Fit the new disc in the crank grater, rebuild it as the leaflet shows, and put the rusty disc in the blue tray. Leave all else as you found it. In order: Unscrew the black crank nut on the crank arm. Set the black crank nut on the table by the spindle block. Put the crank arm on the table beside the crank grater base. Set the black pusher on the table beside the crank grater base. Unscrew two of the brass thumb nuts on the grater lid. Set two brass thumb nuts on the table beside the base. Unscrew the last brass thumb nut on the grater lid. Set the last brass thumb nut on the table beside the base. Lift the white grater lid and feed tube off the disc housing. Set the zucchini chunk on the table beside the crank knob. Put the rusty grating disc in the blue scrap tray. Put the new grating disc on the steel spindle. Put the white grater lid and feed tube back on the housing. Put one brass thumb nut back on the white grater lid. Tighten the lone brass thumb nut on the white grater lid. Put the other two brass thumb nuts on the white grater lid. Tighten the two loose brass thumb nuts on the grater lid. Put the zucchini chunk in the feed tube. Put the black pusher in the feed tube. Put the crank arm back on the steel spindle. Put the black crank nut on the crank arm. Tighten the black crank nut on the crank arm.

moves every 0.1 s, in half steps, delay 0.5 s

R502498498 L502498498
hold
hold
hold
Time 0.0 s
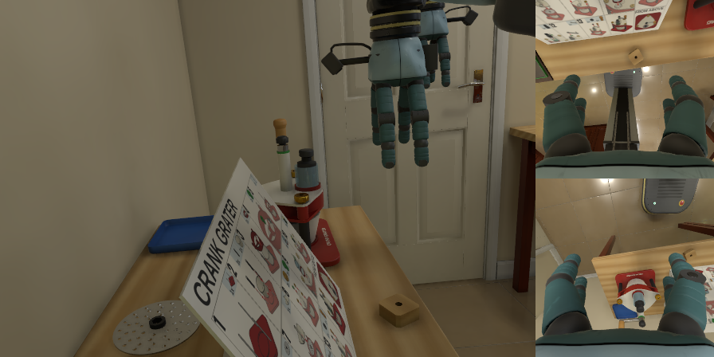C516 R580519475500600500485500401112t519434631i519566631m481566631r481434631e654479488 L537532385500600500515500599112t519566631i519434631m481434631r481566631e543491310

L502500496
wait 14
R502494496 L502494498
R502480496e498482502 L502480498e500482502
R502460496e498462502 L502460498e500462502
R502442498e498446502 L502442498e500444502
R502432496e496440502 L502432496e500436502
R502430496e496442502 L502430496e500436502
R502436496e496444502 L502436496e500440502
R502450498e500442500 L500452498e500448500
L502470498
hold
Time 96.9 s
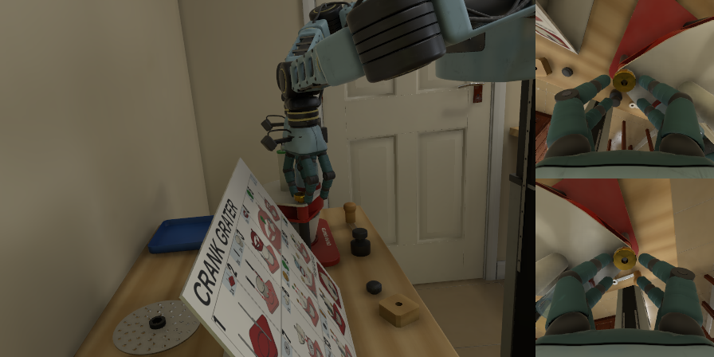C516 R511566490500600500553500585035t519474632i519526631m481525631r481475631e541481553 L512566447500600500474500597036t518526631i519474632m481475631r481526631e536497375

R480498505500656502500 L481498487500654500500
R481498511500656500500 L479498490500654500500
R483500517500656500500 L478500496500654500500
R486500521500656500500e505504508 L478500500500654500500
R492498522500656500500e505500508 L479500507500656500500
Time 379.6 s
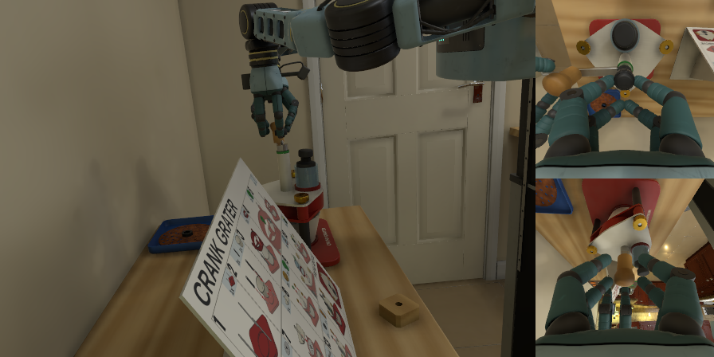C516 R498538496504585447600500507031t518477631i519524631m481525631r481476631e558487570 L495537470500600500499500400020t518517631i519481631m481494626r481506626e532494403

Rt500511496i500483494m500483494r500518494
R502496498t500497501i500503501m500499500r500500501
R502492498m500500501
R502490498
hold
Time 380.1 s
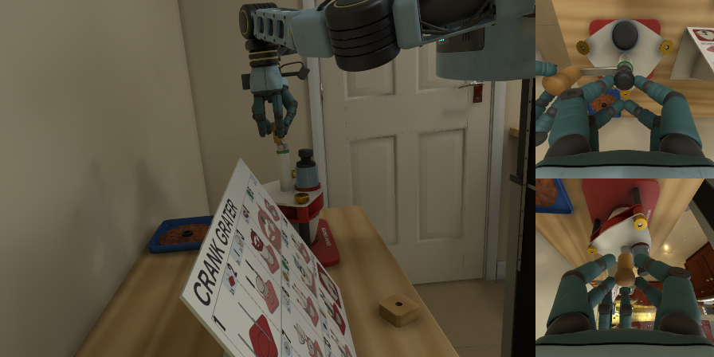C516 R498538496504585447600500507018t518483630i519517630m481521630r481480631e558487570 L495537470500600500499500400020t518517631i519481631m481494626r481506626e532494403

R502494498m500498500r500501499
hold
Rm500499499
hold
Rr500501500
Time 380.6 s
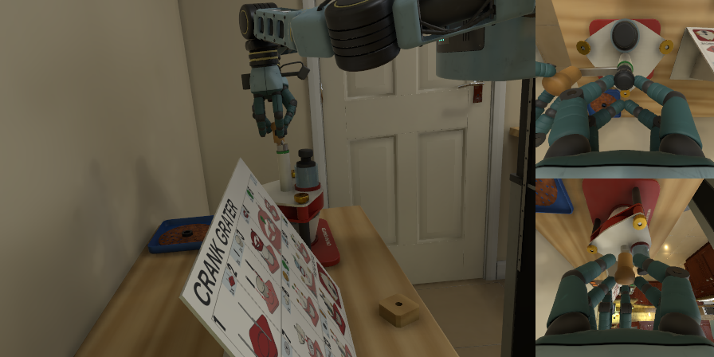C516 R498537496504585447600500507023t518480631i519519631m481521631r481479632e558486570 L495537470500600500499500400020t518517631i519481631m481494626r481506626e532494403

hold
L502502496t500488496i500522491
L502504496500500502500
L502508496
L502510496
L502510496
Rm500500501 L502512496
Rr500501500 L502510498
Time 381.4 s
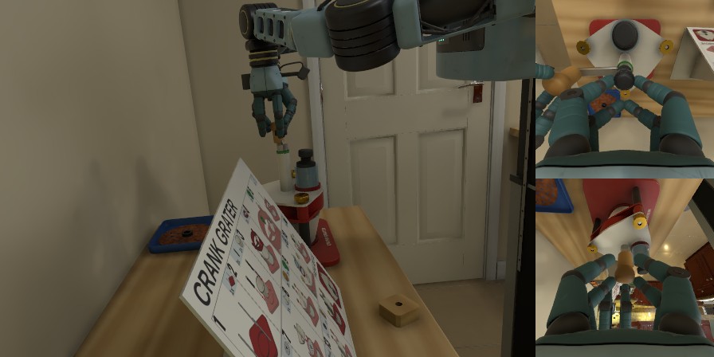C516 R498537496504585447600500507023t518480631i519520631m481520631r481479631e558486570 L495538469500600500499500400020t518518631i519481631m481494626r481506626e532495403

L502510498
hold
hold
Rm500499499
L502500496
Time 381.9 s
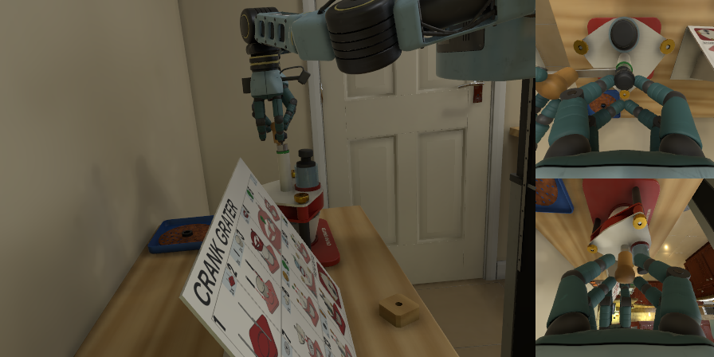C516 R498537496504585447600500507023t518480631i519520631m481521631r481479631e558486570 L495540469500600500499500400020t518518631i519481631m481494626r481506626e532495403

hold
Rr500502499
L504500502500526500500
L505500508500572500500
Rm500499500 L507500515500616500500
Rr500501500 L511500517500644500500
L517500517500654500500
L521500514500658502500
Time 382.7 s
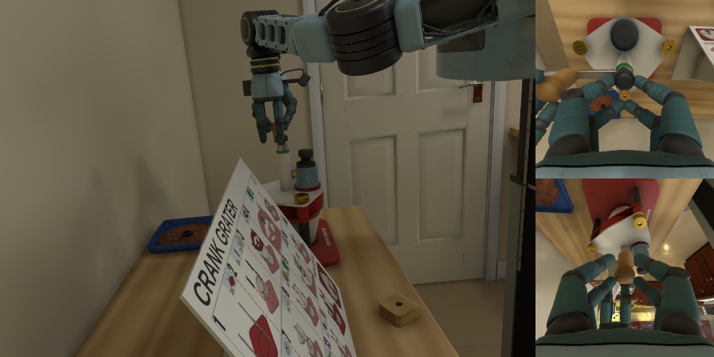C516 R498537496504585447600500507023t518480631i519520631m481520631r481480631e558486570 L495541469500600500499500400020t518518631i519481631m481494626r481506626e533496403

L524500508502658500500
L526500502500660500500
Rm500498500 L526500498500660500500
Rr500501500 L527500492500660500500
L525500488502658500500
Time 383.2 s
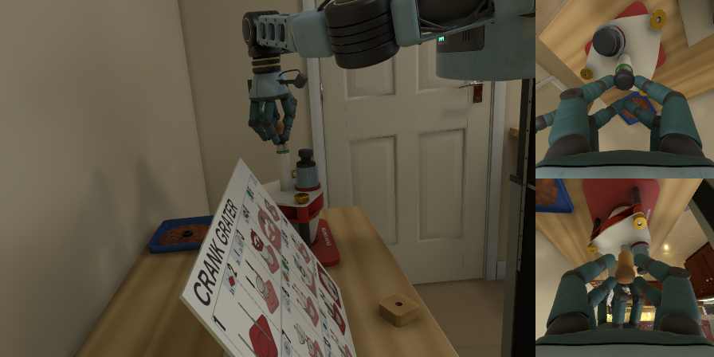C516 R498537496504585447600500507023t518480631i519520631m481521631r481480631e558486570 L496541472500600500435500424020t518518631i519481631m481494626r481506626e532494405

L521500481500658500500
L518500477500660500500
L514500473500660500500
L508500472500660500500
L504500470500658500500
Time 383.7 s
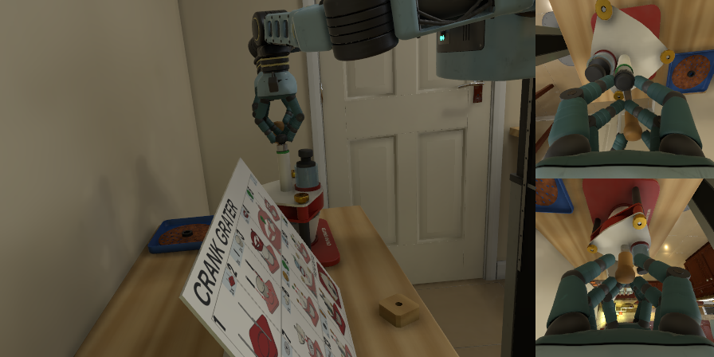C516 R498537496504585447600500507023t518480631i519520631m481520631r481480631e558486570 L502541474500600500405500532020t518518631i519481631m481494626r481506626e532491403

L498500470500658500500
L492500471500658500500
Rm500498499 L488500475500660500500
L483500479500660500500
L479500483500660500500
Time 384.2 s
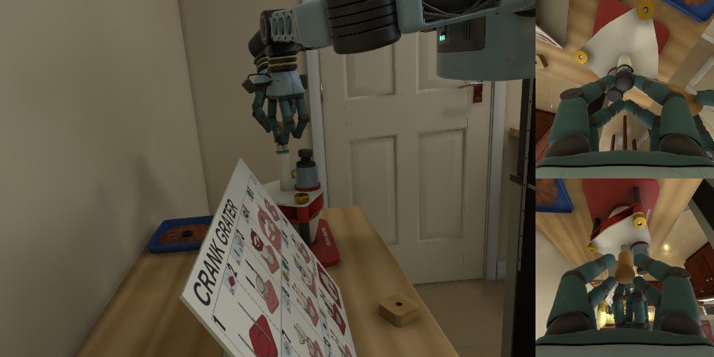C516 R498537496504585447600500507023t518480631i519520631m481520631r481480631e558486570 L505541471500600500473500596020t518518631i519481631m481494626r481506626e531490398

Rm500499499 L477500486500658500500
L474500492500658500500
L476500498500658500500
Rm500499500 L476502504500660500500
L479502509500660502500
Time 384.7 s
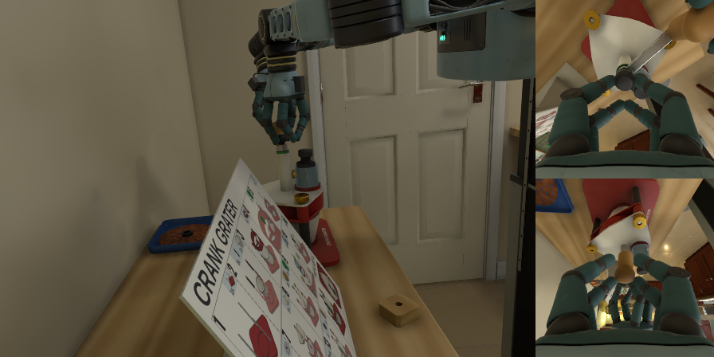C516 R498537496504585447600500507023t518480631i519520631m481520631r481480631e558486570 L503541466500600500579500561020t518518631i519482631m481494626r481506626e531487394

L483500509500634502500
L492500505500588502500
L496500502
Rm500499500
hold
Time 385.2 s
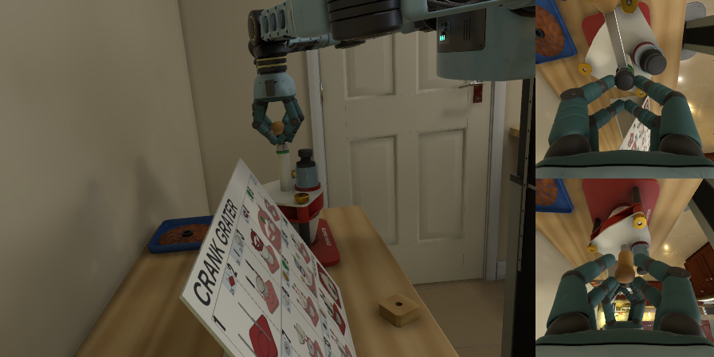C516 R498537496504585447600500507023t518480631i519520631m481520631r481480631e558486570 L498541465501600500591499459020t518518631i519482631m481494626r481506626e531486396

hold
hold
L502500498500498500500t500491497i500516494m500505498r500495498
Lt500497499i500505498m500502499r500498499
L502500496500496500500t500501500i500499500m500499500r500501500
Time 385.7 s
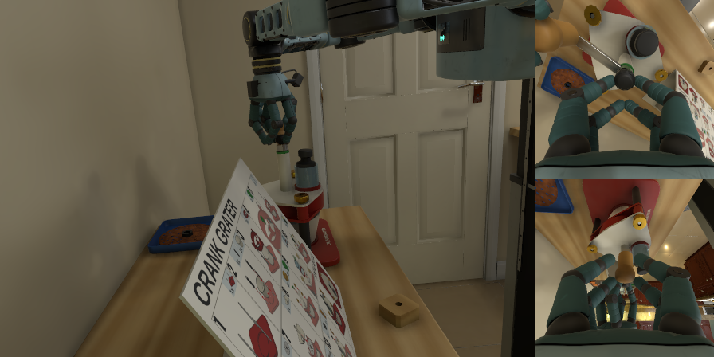C516 R498537496504585447600500507023t518480631i519520631m481520631r481480631e558486570 L496541466500600500561500421020t518518631i519482631m481494626r481506626e531485398

Rr500500499 L502500496500494500500t500503500i500497500m500497500r500503500
Rr500500499 L504500496500490500500t500505500i500495500m500495500r500505500
Rr500499500 L504500494500478500500t500505500i500494500m500489503r500511503
Rr500500501 L511500493500440500500t500503500i500497500m500488503r500512503e503510490
L517498489500398500500m500490503r500511503e501510488
Rm500499500 L523498488500364500500t500499500i500501500m500493502r500507502e501512484
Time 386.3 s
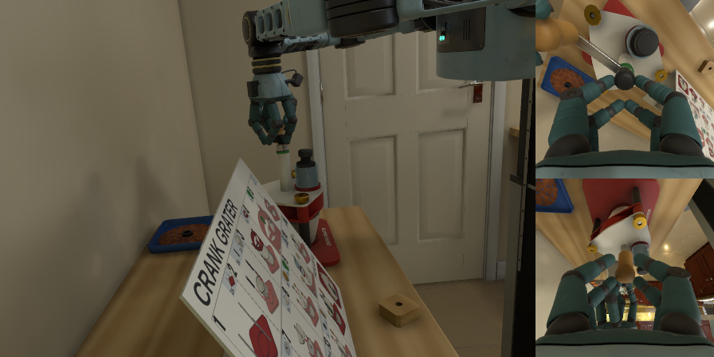C516 R498537496504585447600500507023t518480631i519520631m481520631r481480631e558486570 L496541466500600500562500422024t518520631i519480631m481492627r481507627e531485398

L527498490500348500500r500505501e501512486
L526498494500342500500m500497501r500503501
L526500500500340500500
L526500506500340500500
L525500512500340500500
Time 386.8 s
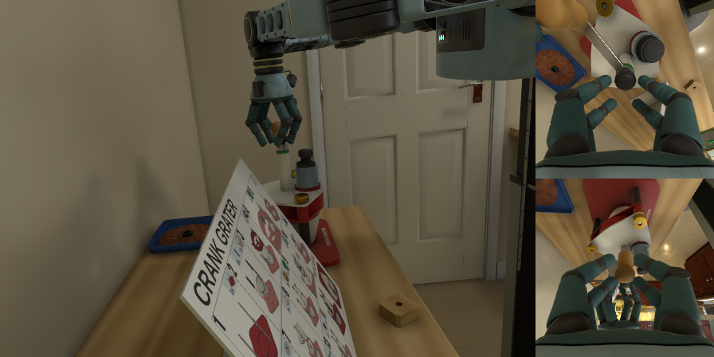C516 R498537496504585447600500507023t518480631i519520631m481520631r481480632e558486570 L498541465500600500590500457033t518525631i519475631m481479630r481521630e531486396

L523498516500340500500
L517498519500340500500
L511498521500338500500
L506498523500338500500
L500498522500338500500
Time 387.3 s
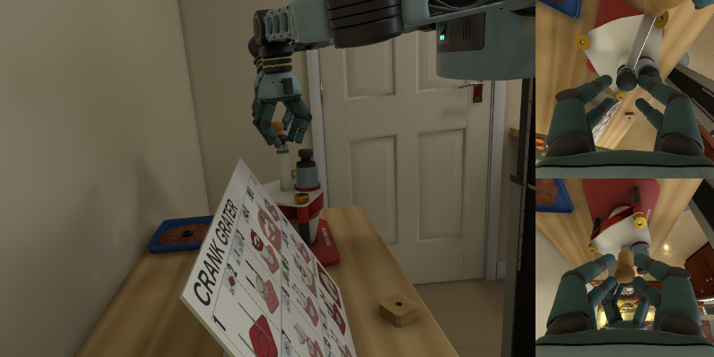C516 R498537496504585447600500507023t518480631i519520631m481520631r481479632e558486570 L503541465500600500581500559031t518524631i519476631m481476631r481524631e531488394

L496498522500340500500
L491500519500340500500
L489500517500340500500
L483500513500340500500e504516528
L481498509500340500500e504514524
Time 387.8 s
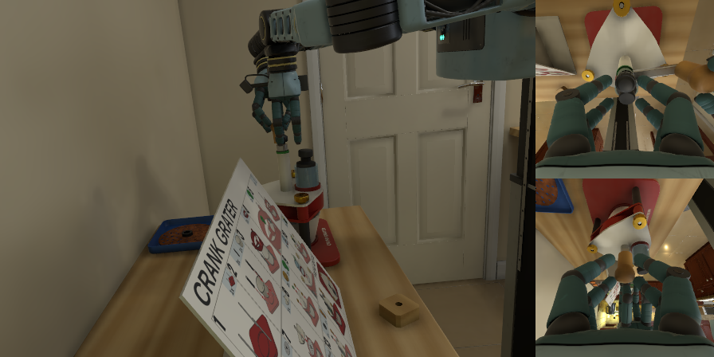C516 R498537496504585447600500507023t518480631i519520631m481520631r481479632e558486570 L504541470501600500485500599031t518524631i519476631m481476631r481524631e531490398

L478498502500340500500
L478498496498340500500
L479498490500340500500
L481498487500340502500
L483498483500340502500
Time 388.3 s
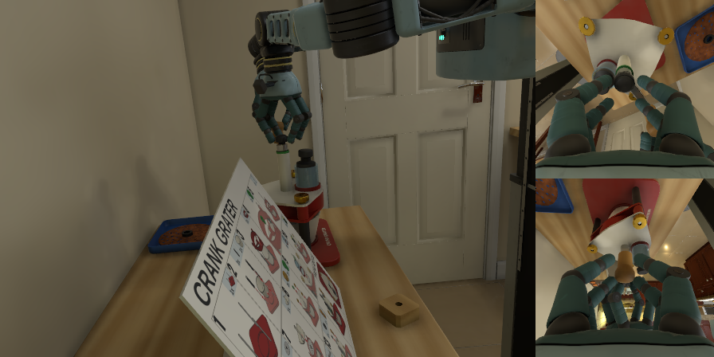C516 R498537496504585447600500507023t518480631i519520631m481520631r481479632e558486570 L501541474501600501405500532031t518524631i519476631m481476631r481524631e532492403

L485498479500340500500
L492500475500338500500
L496500474500346500500
L499500480500388500500
L501498488500436500500
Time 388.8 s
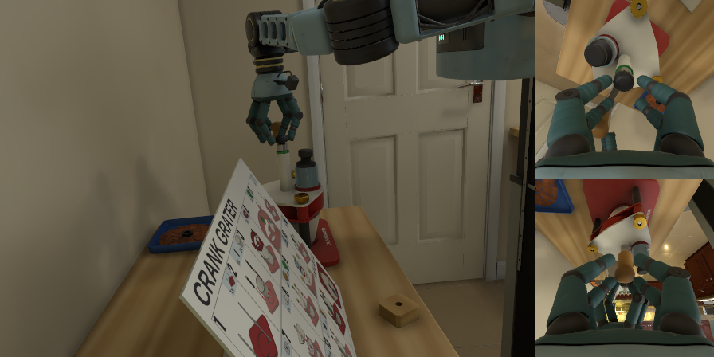C516 R498537496504585447600500507023t518480631i519520631m481520631r481479632e558486570 L497541473500600500427500431031t518524631i519476631m481476631r481524631e532493404

Rm500500501
hold
Rm500500501
Rm500500499
Lt500495500i500505500m500505500r500495500
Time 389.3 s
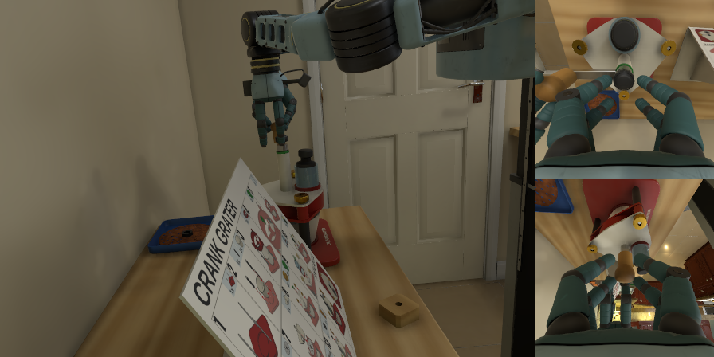C516 R498537496504585447600500507023t518480631i519520631m481520631r481479632e558486570 L495541469500600500509500400031t518524631i519476631m481476631r481524631e532495402

hold
Lt500495500m500505500
Lt500495500m500505500r500495500
Lt500500499i500499500m500505500
Lt500497499i500504499m500503499r500498499
Lt500492498i500512497m500508497r500492497
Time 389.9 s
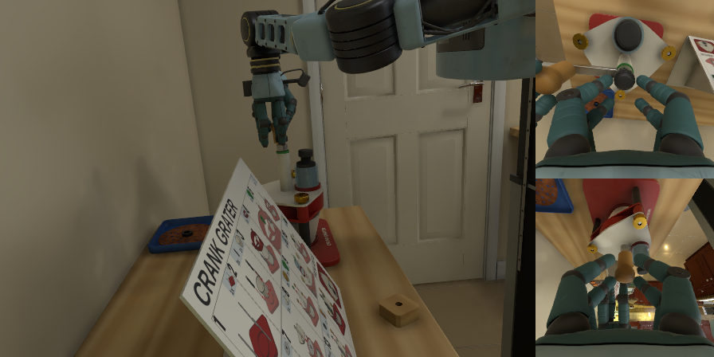C516 R498537496504585447600500507023t518480631i519520631m481520631r481480632e558486570 L495541469500600500512500401025t518520631i519479631m481479631r481521631e532495402

Lt500488496i500519494m500515494r500485494
L504500502500526500500t500486495i500520492m500515493r500484493
L505500510500572500500t500485495i500521492m500512495r500488495
L507498517500618500500r500492497
L511498521500646500500t500486495m500508497
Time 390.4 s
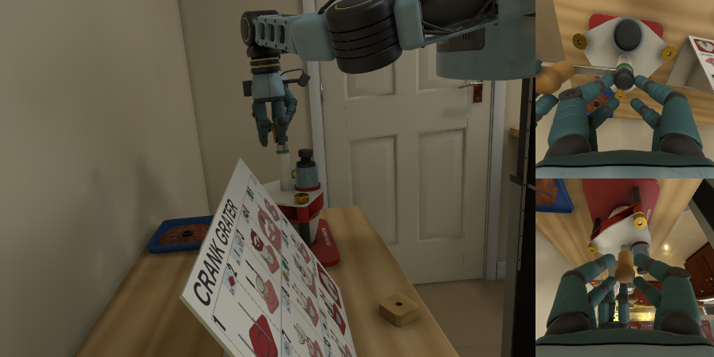C516 R498537496504585447600500507023t518480631i519520631m481520631r481480632e558486570 L495541469500600500512500401022t518518631i519480631m481486630r481515630e532495402

L515498519500658500500
R504498498 L521500516502662500500
L525500512500664500500e500494506
L528498506502664500500e498496500
L528500500500664500500e498496496
